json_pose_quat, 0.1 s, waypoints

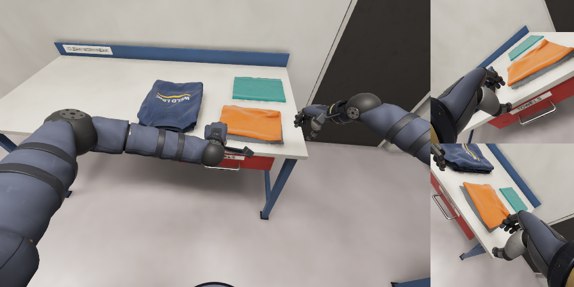R 656 -257 979, 6 3 -100, 90 43 7, 51, tips 15 14 125, 21 80 125, 4 80 126, -13 80 122, -28 82 110. L 629 34 925, 40 -1 -92, -92 1 -40, 46, tips 15 -16 125, 21 -78 126, 4 -78 125, -13 -78 122, -27 -80 110. Base. Head 6 49. Camera 128 7 1478, 66 7 -75, 10 -100 0
{"right": {"position": [0.656, -0.257, 0.979], "rotation": [0.018, 0.535, 0.844, 0.031], "gripper": 0.051, "thumb": [0.015, 0.014, 0.125], "index": [0.021, 0.080, 0.125], "middle": [0.004, 0.080, 0.126], "ring": [-0.013, 0.080, 0.122], "little": [-0.028, 0.082, 0.110]}, "left": {"position": [0.629, 0.034, 0.925], "rotation": [0.142, -0.688, 0.697, -0.145], "gripper": 0.046, "thumb": [0.015, -0.016, 0.125], "index": [0.021, -0.078, 0.126], "middle": [0.004, -0.078, 0.125], "ring": [-0.013, -0.078, 0.122], "little": [-0.027, -0.080, 0.110]}, "base": [0.000, 0.000, 0.000], "head": [0.099, 0.849]}

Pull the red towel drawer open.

{"right": {"position": [0.677, -0.241, 1.002], "rotation": [0.034, 0.577, 0.815, 0.044], "gripper": 0.053, "thumb": [0.015, 0.013, 0.125], "index": [0.021, 0.081, 0.125], "middle": [0.004, 0.079, 0.126], "ring": [-0.013, 0.081, 0.122], "little": [-0.028, 0.083, 0.110]}, "left": {"position": [0.611, 0.027, 0.905], "rotation": [0.240, -0.660, 0.670, -0.241], "gripper": 0.044, "thumb": [0.015, -0.017, 0.125], "index": [0.021, -0.076, 0.126], "middle": [0.004, -0.077, 0.125], "little": [-0.027, -0.079, 0.110]}, "head": [0.097, 0.850]}
